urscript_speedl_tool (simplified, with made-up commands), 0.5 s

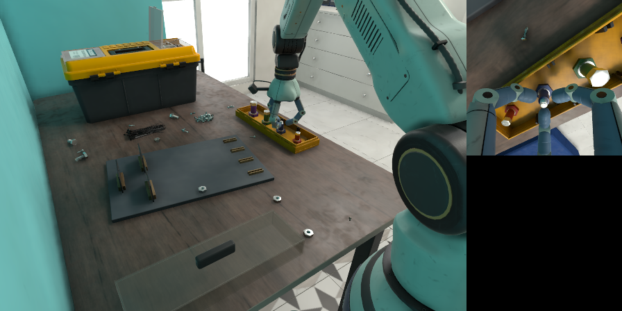R 142 422 848, 0 100 0, 54 0 84, 25, tips 0 -20 133, 18 10 132, -18 11 132. Base. Camera 453, -1 53 85, 100 1 0

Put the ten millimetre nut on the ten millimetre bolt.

speedl(in_tool([0.010, -0.133, -0.082, 0.00, -0.01, -0.52]), a=5)
rq_move(209)
set_thumb([0.000, 0.000, 0.000])
set_index([0.000, 0.000, 0.000])
set_middle([0.000, 0.000, 0.000])
set_base([0.000, 0.000, 0.000])
